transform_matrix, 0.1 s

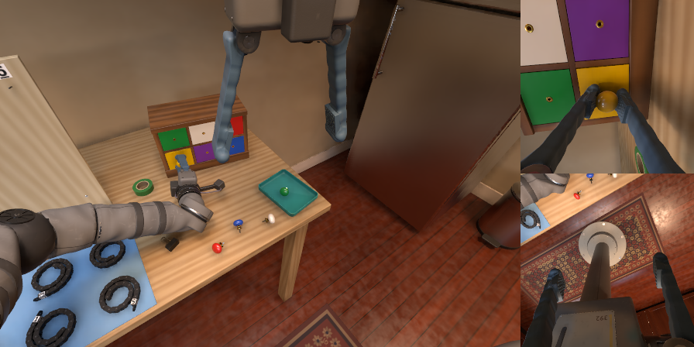R 327 -94 1255, 0 0 -100, 5 -100 0, 124. L 763 99 869, 98 15 -12, -15 21 -97, 22. Camera 100 -18 1430, 70 -16 -70, -22 -98 0
right matrix: 0.999 0.047 0.000 0.327 0.047 -0.999 0.000 -0.094 0.000 0.000 -1.000 1.255; gripper: 0.124
left matrix: 0.122 -0.150 0.981 0.763 -0.967 0.205 0.151 0.099 -0.224 -0.967 -0.120 0.869; gripper: 0.022

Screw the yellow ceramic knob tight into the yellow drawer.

left matrix: 0.120 -0.148 0.982 0.764 -0.966 0.211 0.150 0.098 -0.230 -0.966 -0.118 0.870; gripper: 0.035
